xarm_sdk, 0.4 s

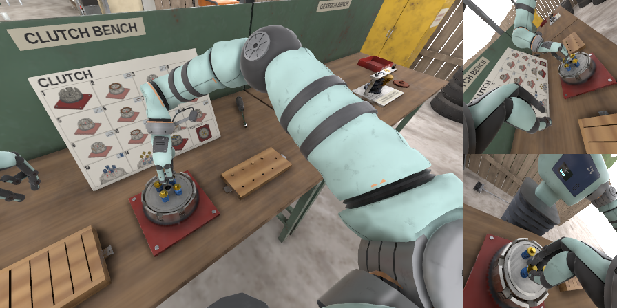R 477 -74 125, 0 0 -100, -89 46 0, 8, tips 13 28 104, 20 48 105, 6 50 106. L 478 178 221, 0 -1 -100, -61 79 -1, 5, tips 13 -27 105, 13 -52 106, 6 -37 62. Base. Head -29 41. Camera 118 -38 550, 60 -37 -71, -48 -87 5
right.set_servo_cartesian([476.6, -73.9, 125.2, 179.9, -0.1, -117.6])
right.set_gripper_position(87)
right.move_thumb(12.7, 28.3, 103.6)
right.move_index(20.0, 48.1, 104.6)
right.move_middle(5.5, 50.2, 105.6)
left.set_servo_cartesian([477.6, 178.0, 221.0, -179.6, -0.3, -142.2])
left.set_gripper_position(48)
left.move_thumb(12.8, -27.1, 104.5)
left.move_index(12.8, -51.9, 105.7)
left.move_middle(5.6, -36.5, 62.1)
base.move(0.0, 0.0, 0.0)
head.move(-29.2, 40.5)

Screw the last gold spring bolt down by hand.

right.set_servo_cartesian([476.6, -75.1, 124.3, 180.3, 0.1, -156.2])
right.set_gripper_position(0)
right.move_thumb(13.7, 36.1, 101.6)
right.move_index(19.3, 43.9, 103.6)
right.move_middle(5.2, 44.9, 103.1)
left.set_servo_cartesian([477.5, 176.2, 221.3, -179.7, -0.2, -142.2])
left.set_gripper_position(53)
left.move_thumb(12.8, -27.5, 104.6)
left.move_index(12.5, -52.4, 105.6)
left.move_middle(5.5, -36.5, 61.9)
